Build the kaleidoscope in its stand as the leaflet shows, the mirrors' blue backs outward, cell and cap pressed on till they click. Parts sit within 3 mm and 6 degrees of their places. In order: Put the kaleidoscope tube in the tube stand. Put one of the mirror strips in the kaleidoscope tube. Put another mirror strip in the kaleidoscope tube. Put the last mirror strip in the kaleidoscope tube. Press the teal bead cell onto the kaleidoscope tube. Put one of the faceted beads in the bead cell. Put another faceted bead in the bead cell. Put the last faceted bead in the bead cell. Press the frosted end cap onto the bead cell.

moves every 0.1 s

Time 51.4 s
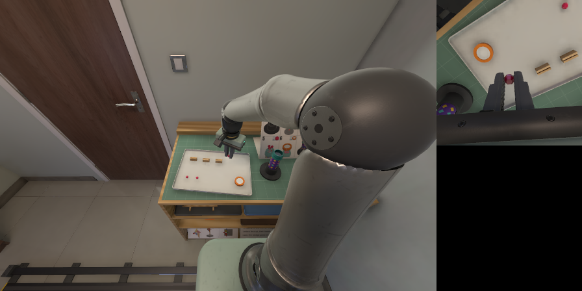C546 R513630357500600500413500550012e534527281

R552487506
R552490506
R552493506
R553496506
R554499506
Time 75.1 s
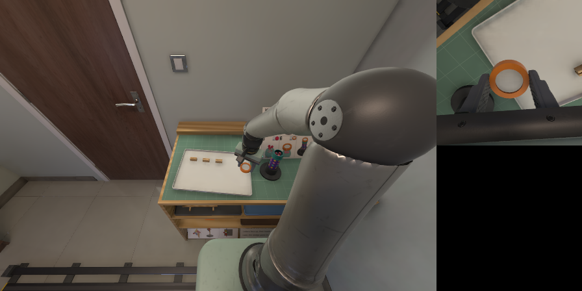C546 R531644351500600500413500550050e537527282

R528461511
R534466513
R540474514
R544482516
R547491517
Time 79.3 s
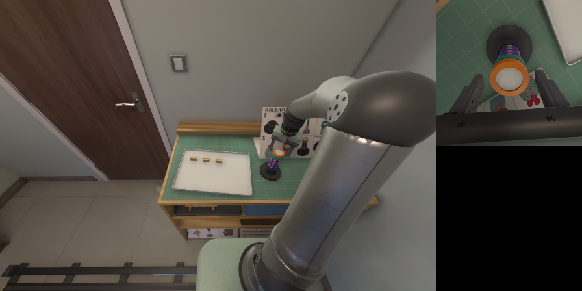C546 R571635366500600500413500550068e549531291

R499475499
R500470500
R500467500
R500469500
R500474500
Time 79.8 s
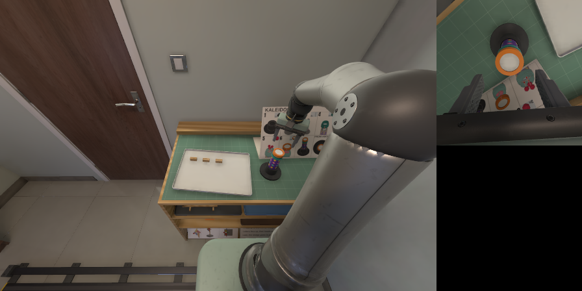C546 R571618366500600500413500550068e546529285

R500482500
R500491500
hold
hold
hold
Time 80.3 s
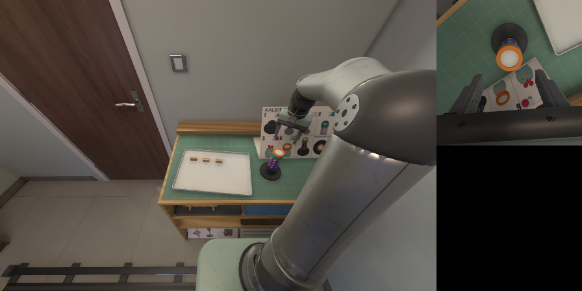C546 R571615366500600500413500550068e545528284

hold
hold
hold
hold
hold
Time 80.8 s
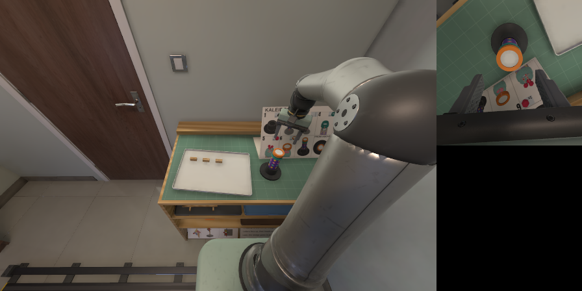C546 R571615366500600500413500550068e545528284

done
